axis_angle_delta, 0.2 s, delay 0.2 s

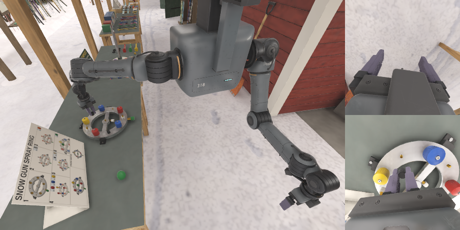R -327 -682 81, 0 1 -100, -54 84 1, 19. L 542 206 48, 0 0 -100, 0 -100 0, 94. Base. Camera 641 -354 832, -70 18 -69, 28 96 -3

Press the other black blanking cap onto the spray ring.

right position: -2.8 -1.4 -1.5; rotation: -0.95 0.30 0.09 0.5; gripper: 0.0
left position: 0.0 0.0 0.0; rotation: 0.96 -0.27 -0.08 0.1
base: 0.0 0.0 0.0
